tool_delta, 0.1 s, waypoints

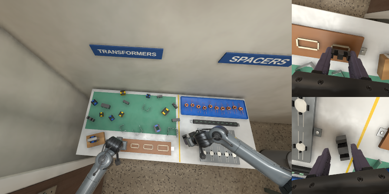R 292 871 28, 0 100 0, -93 0 -36, 49. L -160 880 -1, 0 100 0, -100 0 8, 41. Base. Head 0 69. Camera 1733, 0 93 36, 100 0 0

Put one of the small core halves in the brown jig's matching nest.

R491505503 L499500505500500502495 B500500500 E498500
